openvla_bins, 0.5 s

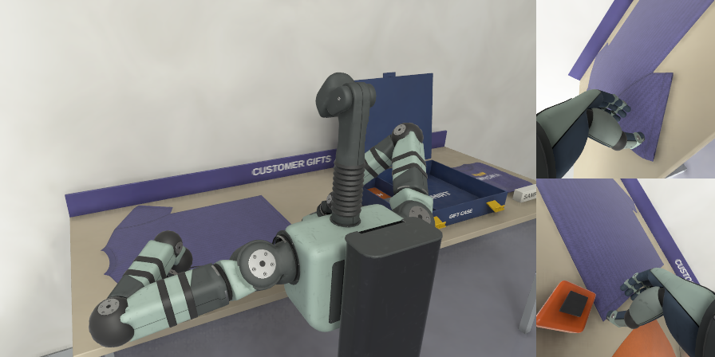R 148 210 1440, 0 92 39, -70 -28 66, 40, tips 13 13 105, 18 66 106, 3 65 105, -10 66 102. L -251 329 1167, 1 92 40, 42 36 -84, 40, tips 12 -13 104, 18 -66 105, 4 -66 105, -10 -67 102. Base. Camera 813, -1 -92 -40

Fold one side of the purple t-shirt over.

129 129 129 128 128 128 127 128 128 128 128 128 128 128 128 128 128 128 128 128 129 128 128 128 128 127 128 128 128 128 128 128 128 128 128 128 128 128 128 128 128
